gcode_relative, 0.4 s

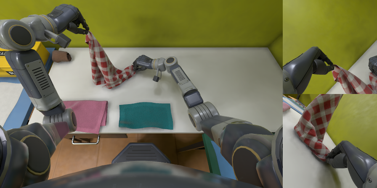R 609 34 804, 21 45 -87, 37 79 50, 0, tips 15 44 124, 21 52 126, 4 49 126, -12 47 121, -28 49 110. L 545 212 1122, 49 -19 -85, -79 32 -53, 0, tips 14 -39 125, 16 -53 126, 6 -45 62, -10 -43 56, -22 -42 51. Base. Head 0 62. Camera 98 1 1440, 47 0 -88, 0 -100 0

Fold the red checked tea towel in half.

T1 G91 G1 X-7.0 Y-9.7 Z28.1 A-0.6 B0.0 C-3.8 S0.0
T2 G91 G1 X12.8 Y5.3 Z-16.0 A0.2 B0.9 C0.9 S0.0
